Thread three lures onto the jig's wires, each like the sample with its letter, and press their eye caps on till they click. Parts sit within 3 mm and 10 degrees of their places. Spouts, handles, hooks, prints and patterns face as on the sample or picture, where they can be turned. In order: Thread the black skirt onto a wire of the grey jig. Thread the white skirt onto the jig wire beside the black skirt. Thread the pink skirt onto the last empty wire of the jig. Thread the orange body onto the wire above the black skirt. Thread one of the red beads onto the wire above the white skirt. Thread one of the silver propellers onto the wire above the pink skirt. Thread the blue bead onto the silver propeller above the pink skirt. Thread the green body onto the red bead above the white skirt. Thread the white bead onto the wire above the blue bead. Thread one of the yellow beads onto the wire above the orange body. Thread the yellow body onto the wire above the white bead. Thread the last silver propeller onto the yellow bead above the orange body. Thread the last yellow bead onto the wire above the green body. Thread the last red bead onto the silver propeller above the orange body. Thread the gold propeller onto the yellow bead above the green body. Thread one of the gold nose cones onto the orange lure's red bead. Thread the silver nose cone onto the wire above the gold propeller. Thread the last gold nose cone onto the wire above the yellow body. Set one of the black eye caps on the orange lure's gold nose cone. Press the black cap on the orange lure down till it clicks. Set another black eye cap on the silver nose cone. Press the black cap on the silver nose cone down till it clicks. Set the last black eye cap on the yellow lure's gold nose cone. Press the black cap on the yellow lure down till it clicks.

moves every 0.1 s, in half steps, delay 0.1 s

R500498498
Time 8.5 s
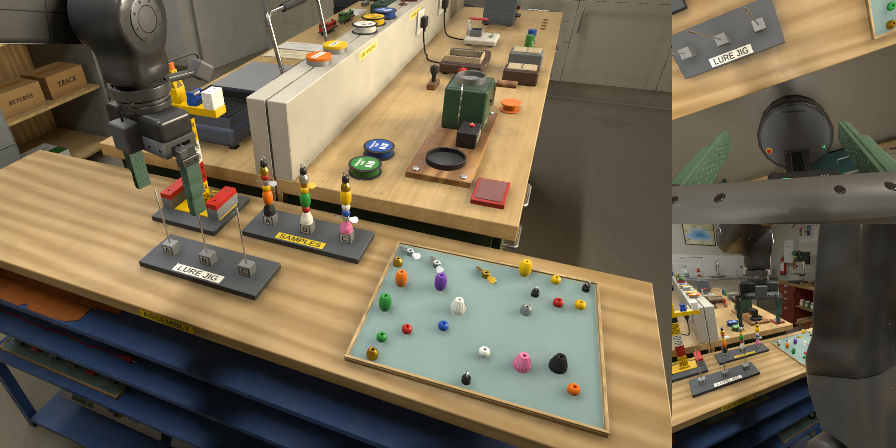C535 R440587393500600500579500439110e391494322

B502498500
B508491500
R500500500 B515482500
B522473500
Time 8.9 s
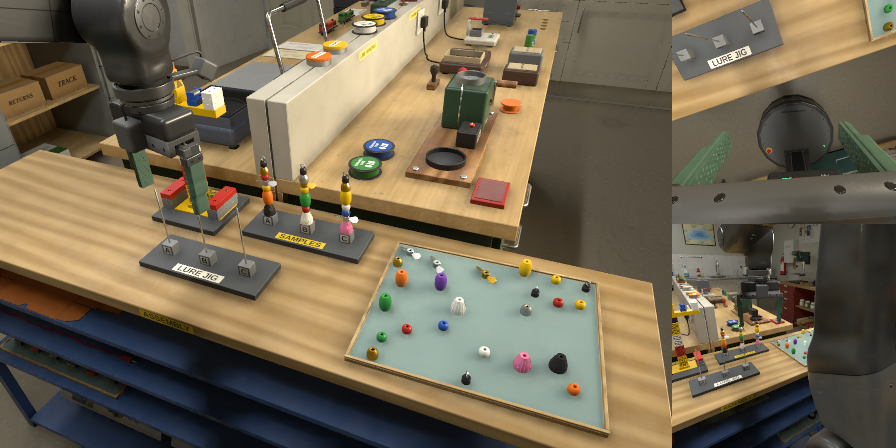C535 R442587393500600500579500439110e393494322

B529466500
B534460500
B538455500
B540452499
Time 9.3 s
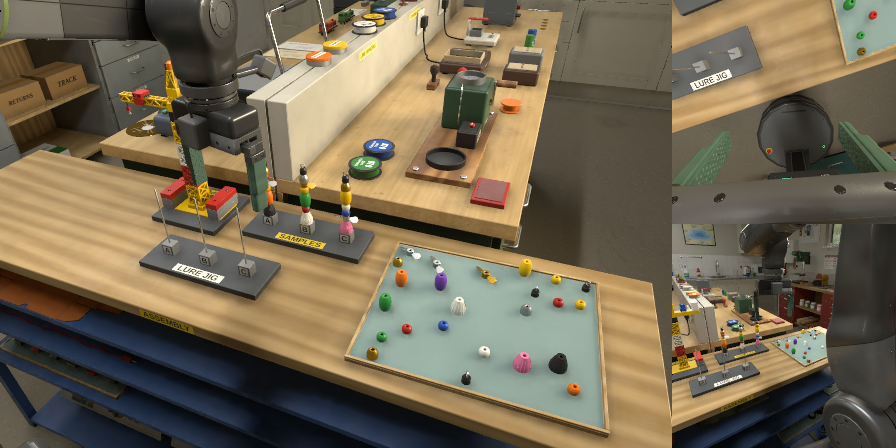C535 R464587394500600500579500439110e412494323

B541451499
B541452500
B539454500
B536457500
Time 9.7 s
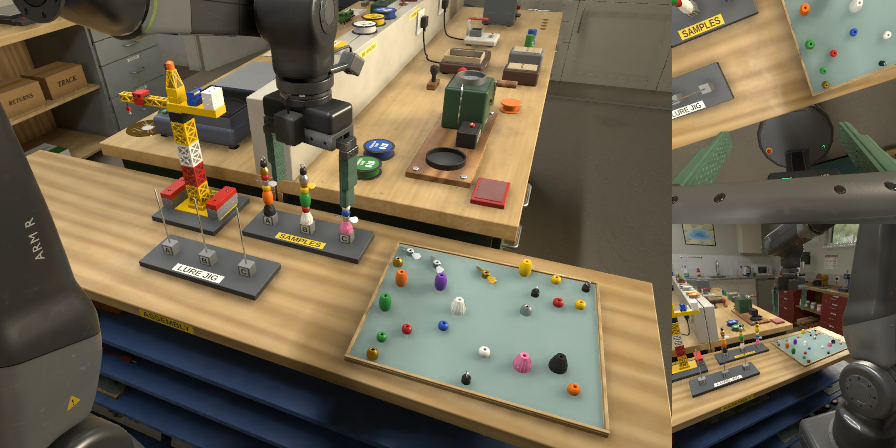C535 R489587395500600500579500439110e440494324

B532462500
B526469500
B520477500
B513485500
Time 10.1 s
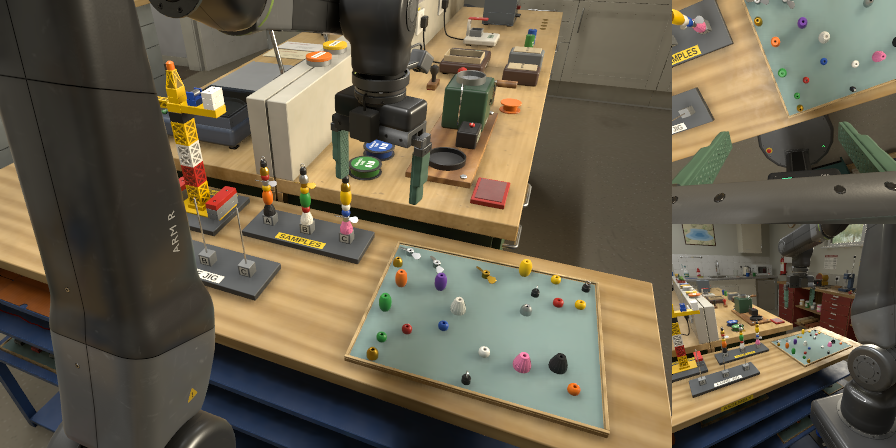C535 R513587396500600500579500439110e463494325

hold
hold
hold
R500500500
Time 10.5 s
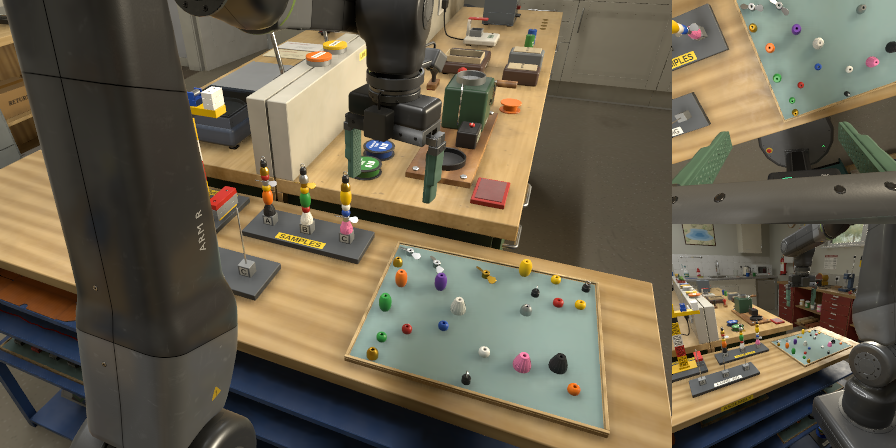C535 R516587396500600500579500439110e467494325

hold
hold
hold
R518514492498500500460
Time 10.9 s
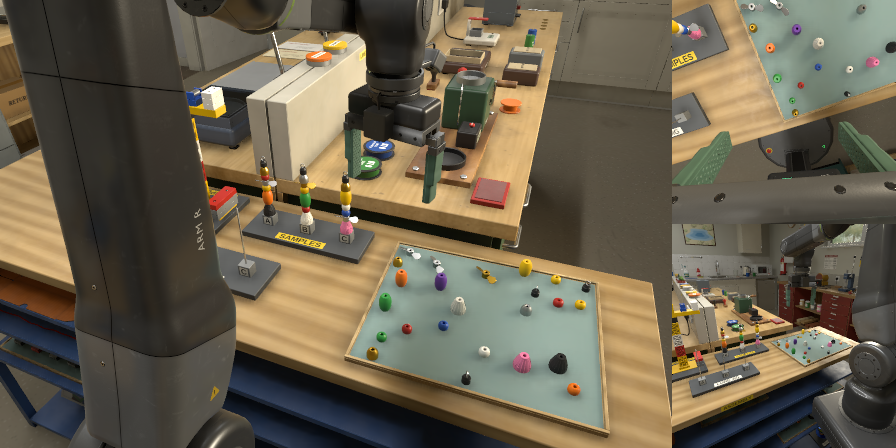C535 R516587396500600500579500439110e467494325

R538532483496500502460
R555548475494498506460
R567556470492498506460
R573560468490498506462
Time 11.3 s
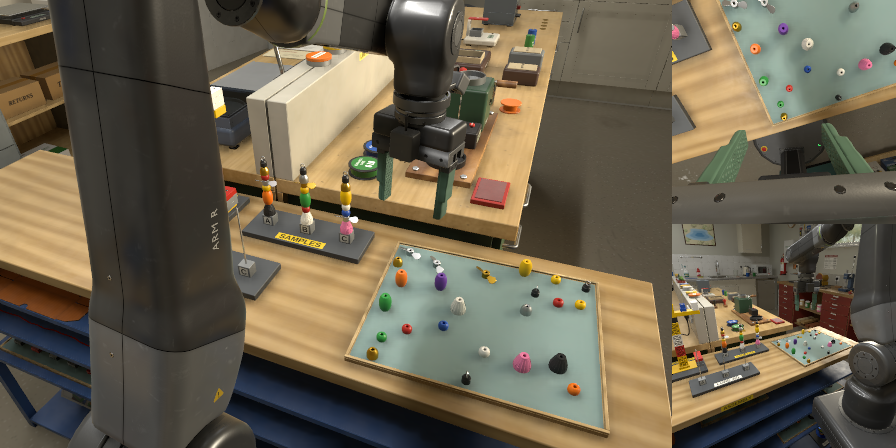C535 R525595392497600496580500440070e472495330

R575560468490498506500
R573560466488498506500
R573560466488496508500
R573560468490496508500
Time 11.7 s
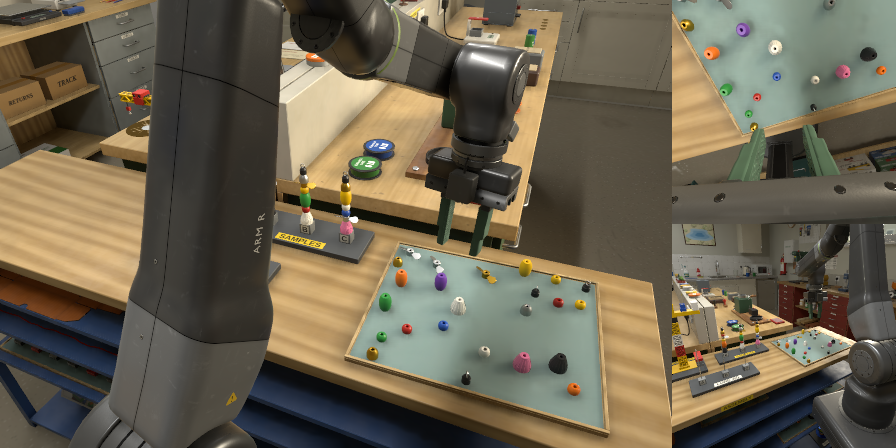C535 R542609386491599488581500441038e485501341

R573560468490498506500
R571560466490498506500
R571560466490498506500
R571560468488498506500
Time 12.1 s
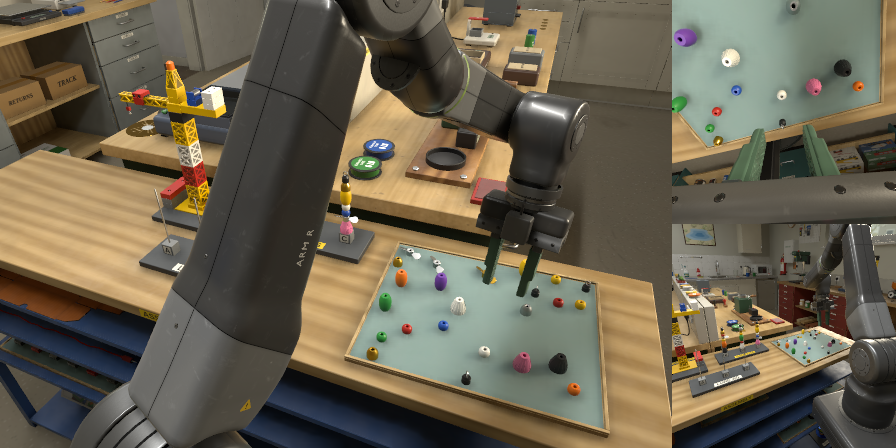C535 R559622379485597480582501443038e501510349

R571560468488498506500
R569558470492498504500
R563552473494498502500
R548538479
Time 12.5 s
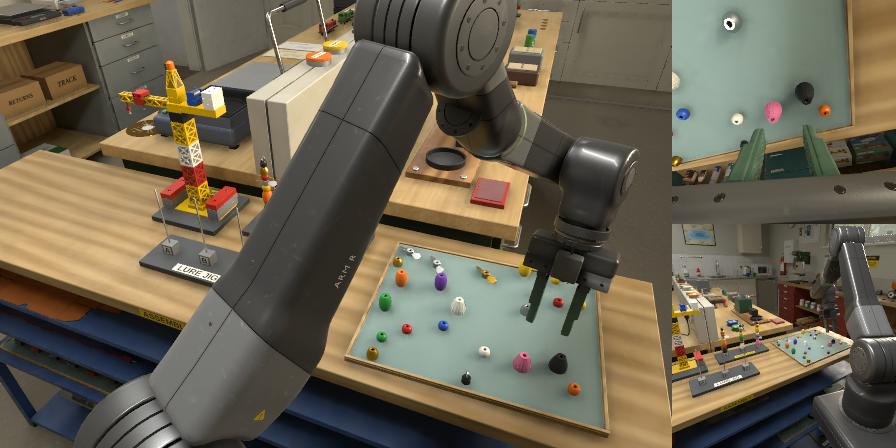C535 R575636372481594473583500444038e518523355

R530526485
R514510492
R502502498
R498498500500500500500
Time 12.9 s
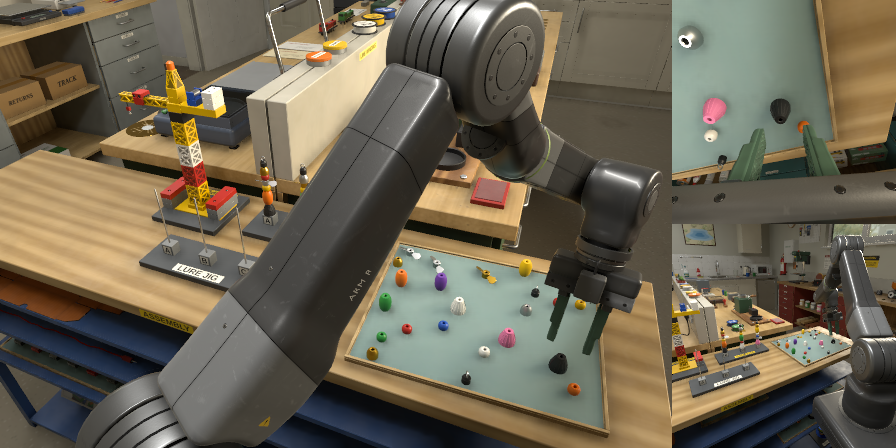C535 R581641370481594472583500444038e525530356

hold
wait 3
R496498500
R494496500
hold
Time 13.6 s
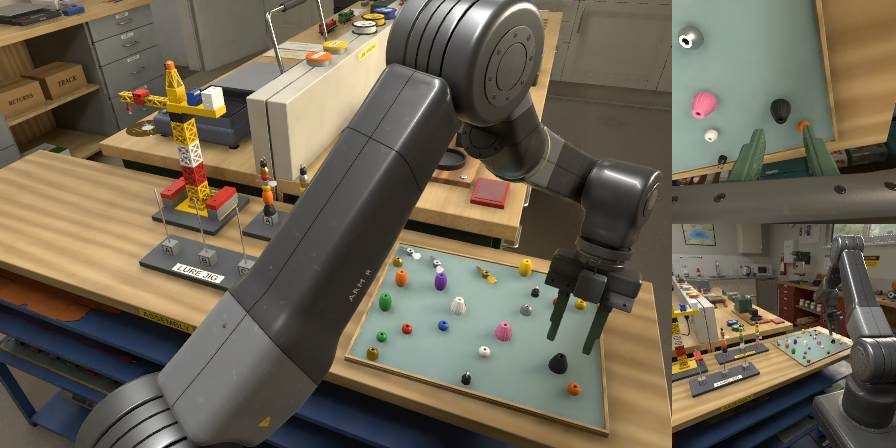C535 R581641370481594472583500444038e525530356

hold
hold
R496518500
R496538500
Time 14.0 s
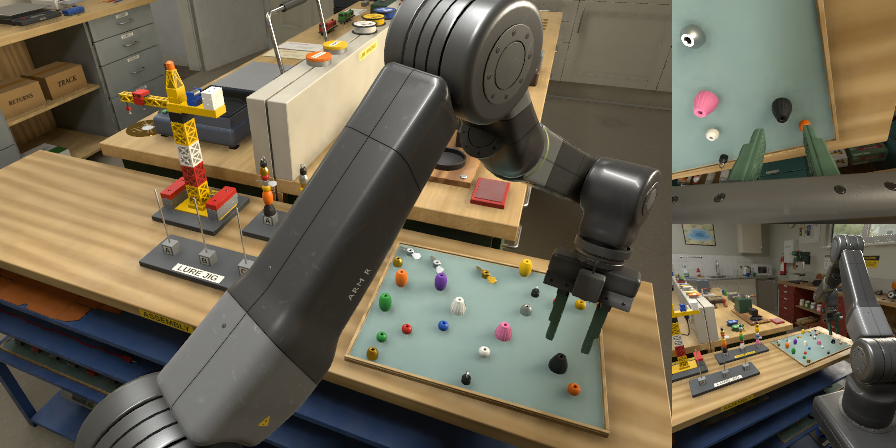C535 R580641370481594472583500444038e524530356

R496546500
R498542500
R498530500
R498520500
